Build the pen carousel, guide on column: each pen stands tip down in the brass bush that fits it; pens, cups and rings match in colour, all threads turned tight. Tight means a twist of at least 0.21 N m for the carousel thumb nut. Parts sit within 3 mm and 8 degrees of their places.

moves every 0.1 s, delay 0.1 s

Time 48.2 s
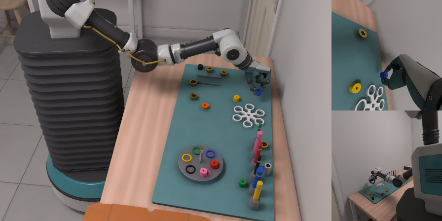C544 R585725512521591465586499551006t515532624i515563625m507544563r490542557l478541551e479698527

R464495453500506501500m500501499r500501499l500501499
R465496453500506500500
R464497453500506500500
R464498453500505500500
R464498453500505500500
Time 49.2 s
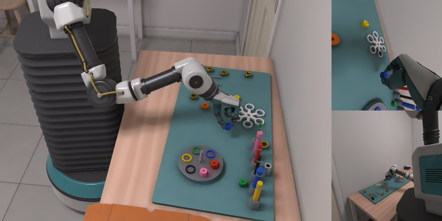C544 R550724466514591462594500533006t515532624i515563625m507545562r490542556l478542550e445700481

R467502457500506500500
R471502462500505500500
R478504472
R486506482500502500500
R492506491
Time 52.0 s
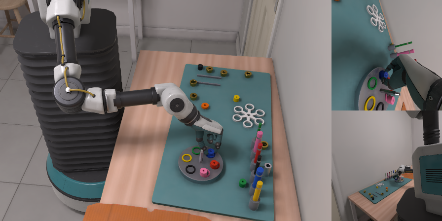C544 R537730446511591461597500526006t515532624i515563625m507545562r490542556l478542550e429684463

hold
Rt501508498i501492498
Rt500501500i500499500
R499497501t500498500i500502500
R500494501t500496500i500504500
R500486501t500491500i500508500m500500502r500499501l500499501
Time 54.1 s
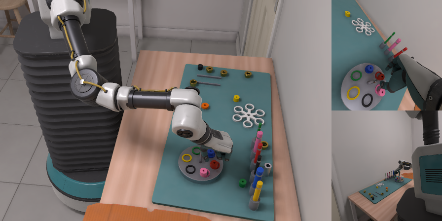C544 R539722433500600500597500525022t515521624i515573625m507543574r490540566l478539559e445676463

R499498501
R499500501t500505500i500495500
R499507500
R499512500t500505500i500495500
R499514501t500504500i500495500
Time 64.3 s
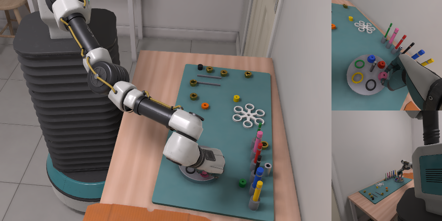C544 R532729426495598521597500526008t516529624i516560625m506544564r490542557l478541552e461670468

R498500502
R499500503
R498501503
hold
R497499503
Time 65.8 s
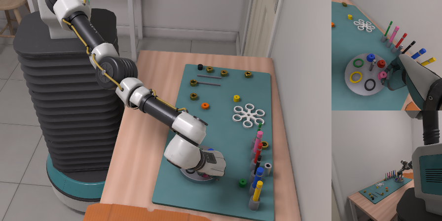C544 R533730425495598520597500526008t515529624i516561625m507544564r490542557l478541552e465667469

R497473505t500490500i499512500m500500502r500499504l500499503
R500464512498498499500t500492500i500511500m500499507l500499504
R503457519498496499500l500499503
R508457531497494499500m500500506r500500502
R513460542496492498500m500500504r500500502l501500502
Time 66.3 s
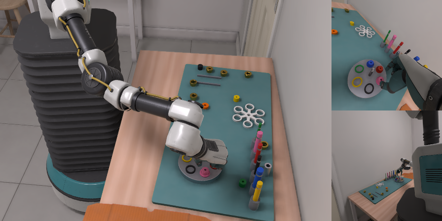C544 R534716430495598518596500529024t515519624i515574625m507543571r490541561l478540556e452670463

R517469552494489497500r500500502
R519476557494488497500r500500502
R520483559494488497500r500500502l500500502
R520487560494488496500
R520491560494487496500
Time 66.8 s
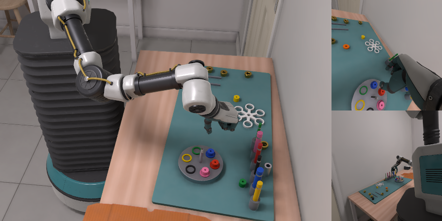C544 R543704454496600507589500546025t515519624i515574625m507543574r490541564l478539559e453676466

R520495559494487496500r500499501l501500501
R521497560494487496500
R521499560494488495500r500499501
R520502559494488495500
R520505559494487495500
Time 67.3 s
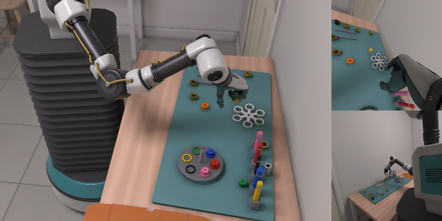C544 R555704484504600496576500565025t515519624i515574625m507543574r490540566l479539560e466688483

R519509558495487495500
R519514557495488494500
R518522554496489494500
R516530550496489495500
R513536539497491496500
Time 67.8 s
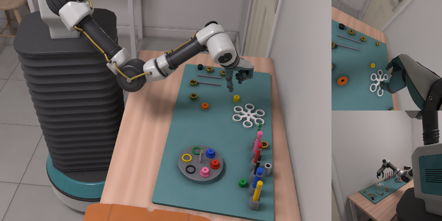C544 R565711508513599490563500577025t515519624i515574625m507543574r490540566l479539560e475696507

R508538527498494497500
R504534514498497498500
R501527506
R500515502
hold
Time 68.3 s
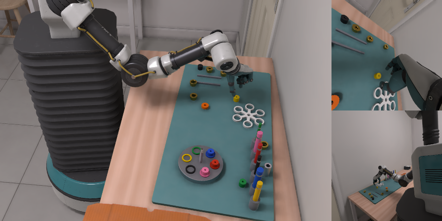C544 R569727517517598488557500582025t515519624i515574625m507543574r490540566l479539560e474700515

R499500501
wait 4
R499498500
R500498500
hold
hold
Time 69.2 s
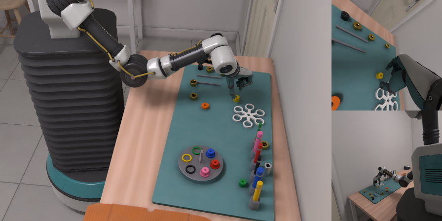C544 R569728517517598488557500582025t515519624i515574625m507543574r490540566l479539560e474700515

hold
R499506501t500505500i500496500
R499513501
R499516501i500496500
R499512501t500504500i500496500
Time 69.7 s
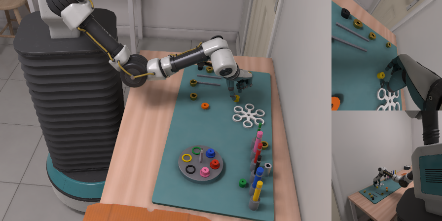C544 R569733517517598488557500582018t515523624i515570625m507543574r490540566l479539560e473701515

R499506501
R499503501t500504500i500496500
Rt500504500i500496500
Rt500504500i500496500
Rt500504500i500496500
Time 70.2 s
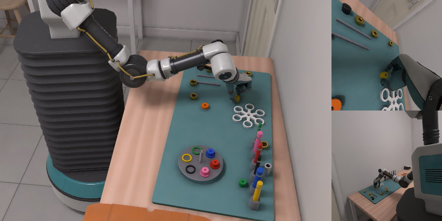C544 R569735517517598488557500582010t515529624i515565625m507543574r490540566l479539560e473702515

Rt500504500i500496500
Rt500501500i500498500
Rt500504499i500496499l500500499
Rt500509497i501490497m500500497r500500497l500500497
Rt501514496i502487496
Rt501513496i502487496m500500497r500500497l501500497
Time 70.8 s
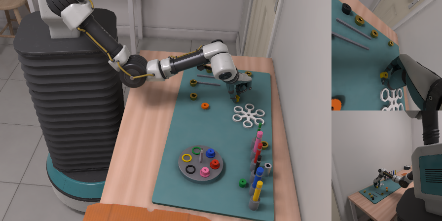C544 R569735517517598488557500582006t515532624i515562625m507543571r490540563l479539557e473702515

R497492499t501514496i502486495m500500497r500500497l501501498
R495482495500499500500m500500497l501501498
R488476485500497500500m500500497r500500497l500500498
R479476471500494500500
R471481458500492500500i502487496m500500497r500501497l500500498
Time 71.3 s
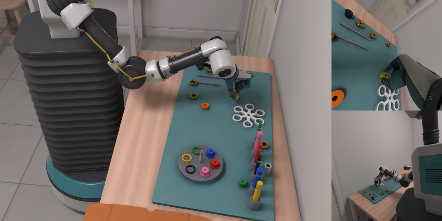C544 R564727510518598488553500585006t515531624i515561625m507543567r490540559l479540554e471701509

R467485452500491500500
R466490451501490500500m500500497r500501498l500501498
R466493451501490500500
R466495451500490500500
R466497451500490500500m500501499r500501499l500501499
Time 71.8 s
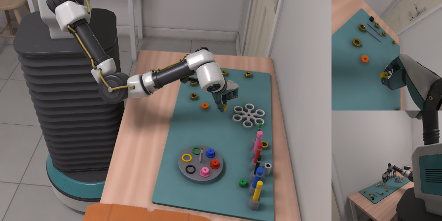C544 R548724486520598492539500592006t515532624i515562625m507544564r490541557l478541552e457694482

R466498451500490500500
R466498450500490500500
R466499451500490501500r499502499
R466499451500490501500
R467500452500491500500
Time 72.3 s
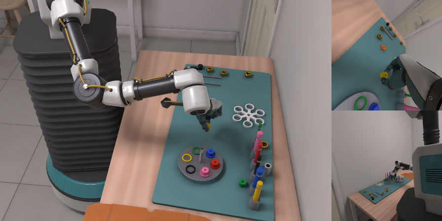C544 R531724462521598495523500597006t515532624i515562625m507544563r490543556l478542551e444679464

R466500451500491500500
R468502454500491500500
R471502459500492501500
R478504470500494501500
R485507481500496500500
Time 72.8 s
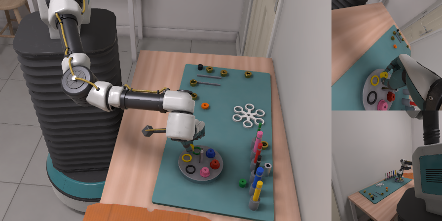C544 R519726444521598498511499599006t515532624i515562625m507544563r490543556l478542551e441670459

R492507491500497500500
R496503498
hold
hold
hold
hold
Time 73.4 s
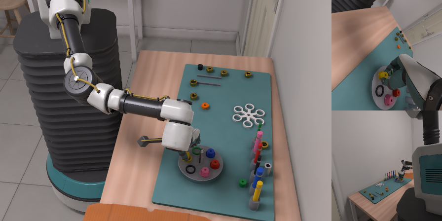C544 R517728441521598499508499600006t515532624i515562625m507544563r490543556l478542551e442671460

hold
R499499501
R500499502
R500500502
R501500503
R501501503
R501501503
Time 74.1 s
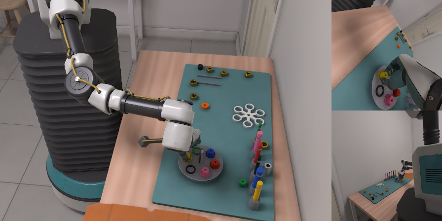C544 R518729441521598499508499600006t515532624i515562625m507544563r490543556l478542551e443673461

R499502502
R498502501
hold
hold
Rt502510497i502490497
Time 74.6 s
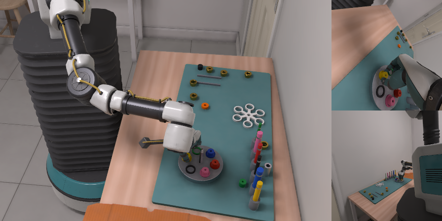C544 R518730442521598499508499600006t515532624i515562625m507544563r490543556l478542551e444673461

R498498501t501503499i501496499
R499497501t500499500i500501500
R499495502t500497500i500503500
R499487505499501500500t500495500i500505500
R500479511499502501500t500489500i500512500m500499505r500498504l501498503
R503476527500503502500t500491500i499509500m500500506r500499503l500499503
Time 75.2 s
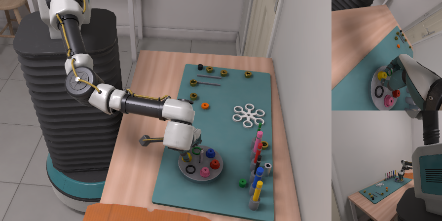C544 R518727443520598498510500600016t515525624i516569625m507544564r490543557l478541552e441671459

R506479545501505504500m499500506r500498506l501498505
R507485558501506505500m499500506r500499504
R508489561501507506500r500500504l500500502
R508493561501507505500m500500503r500500502l500500502
R509494561502508505500m500500502r500500502
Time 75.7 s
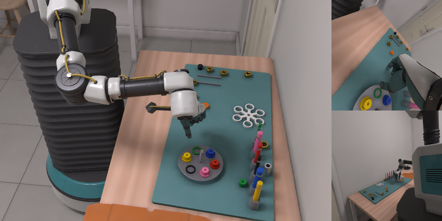C544 R523720471511599497520501598025t515519624i515575625m506544573r490541564l478539557e437670457

R509495561502508505500r500500502l501500502
R509496561502507506500r500500502
R509497560502507505500
R509498560502507505500r500499501l500500501
R509498560502508505500
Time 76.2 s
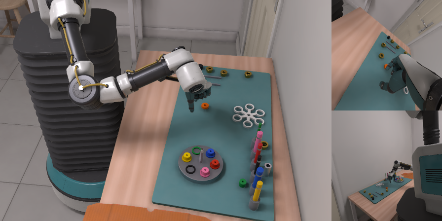C544 R527719496503600499531500595025t515519624i515575625m506543574r490541566l479540559e443687469

R509498561502507506500
R509498560502507505500
R509499561502507505500
R509500561502508505500
R508501561502507505500
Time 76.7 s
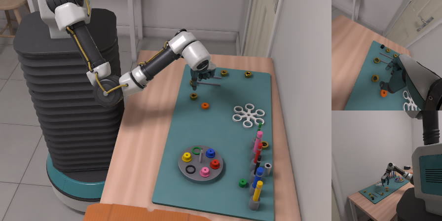C544 R532720525494600503543500590025t515519624i515575625m506543574r490540566l478539560e456706498

R508502560502507505500
R508503560503507505500
R509504559503507505500
R508506557502507505500
R507510552502506504500
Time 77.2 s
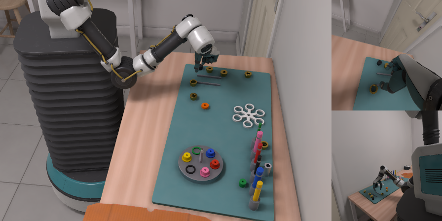C544 R537723557485598509554500584025t515519624i515575625m506543574r490540566l478539560e463711532

R505512543502505503500
R503514528
R501513515501502500500
R500509506
hold
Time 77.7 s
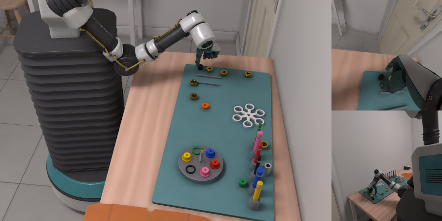C544 R538729567483598512558500582025t515519624i515575625m506543574r490540566l478539560e462711545

hold
hold
R499506501t500505500i500495500
R498512501
R498515501i500495500
R499511500t500503500i500495500
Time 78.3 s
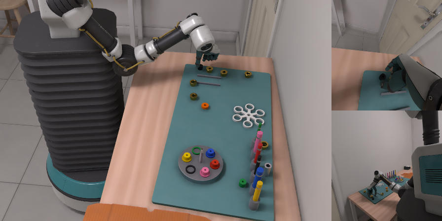C544 R538732567483598512557500582019t515523624i515571625m506543574r490540566l478539560e461712545

R499507500t500503500i500495500
R499504501t500503500i500495500
Rt500504500i500495500
R499499501t500504500i501495500
Rt500504500i501494500
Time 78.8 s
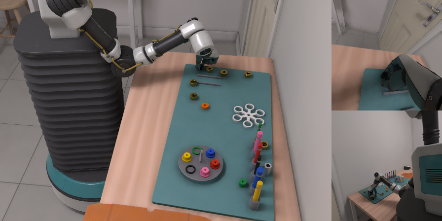C544 R538735567483598512558500582011t515528624i515564626m506543574r490540566l478539560e460713544

Rt500499500i500498500
Rt500505499i500494498m500500499r500500499l501500499
Rt501511497i502489496m500500497r500500497l501500497
Rt501515495i502487495
Rt501515496m500500497r500500497l501500497
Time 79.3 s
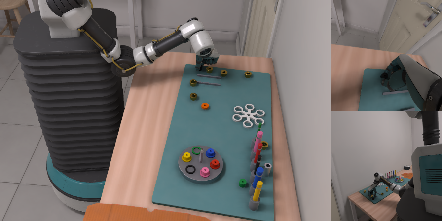C544 R538735567483598512558500582008t515529624i516560625m506544572r490540564l479540558e460713544

Ri502487496m500500497r500500497
R499492500m500500497l500500498
R499480500m500500497r500500497l500500498
R500464496499501499500
R499452490498503499500m500500497r500501497l500501498
